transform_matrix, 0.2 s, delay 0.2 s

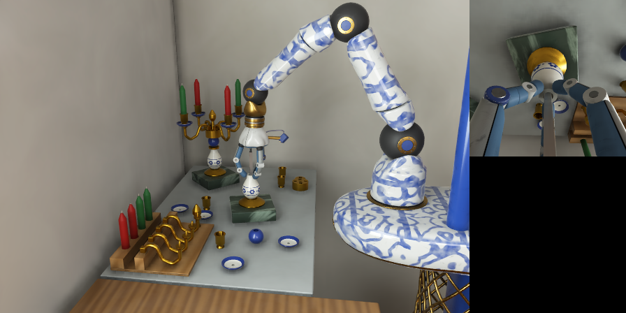R 475 -64 936, 4 3 -100, 41 91 4, 21, tips 0 -15 146, 13 8 147, -22 14 147. Base. Camera 258 1178 1395, 21 -93 -30, -98 -21 -3
matrix: -0.911 0.410 0.039 0.475 0.411 0.911 0.028 -0.064 -0.024 0.041 -0.999 0.936; gripper: 0.021; thumb: 0.000 -0.015 0.146; index: 0.013 0.008 0.147; middle: -0.022 0.014 0.147
base: 0.000 0.000 0.000

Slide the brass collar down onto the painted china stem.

matrix: -0.869 0.494 0.036 0.473 0.495 0.869 0.026 -0.071 -0.018 0.040 -0.999 1.020; gripper: 0.055; thumb: 0.000 -0.033 0.147; index: 0.030 0.017 0.146; middle: -0.034 0.020 0.147
